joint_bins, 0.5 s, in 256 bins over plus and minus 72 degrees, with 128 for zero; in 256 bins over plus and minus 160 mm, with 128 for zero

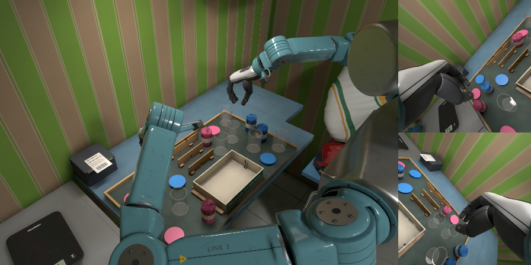R joints 94 43 -81 110 60 -77 58, 529 -151 250, 0 0 -100, 98 17 0, 17, tips 15 31 124, 21 63 126, 4 63 125. L joints 76 50 -58 111 58 -83 43, 530 219 248, -1 0 -100, -98 18 1, 17, tips 15 -31 124, 21 -62 126, 4 -63 125. Torso joints 342. Base. Camera 35 558 824, 53 -55 -64, -73 -68 -2

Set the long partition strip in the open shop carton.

118 127 145 134 122 117 126 49 128 128 128 128 128 128 128 128 128 122 127 140 134 125 120 127 48 128 128 128 128 128 128 128 128 128 90 128 128 128
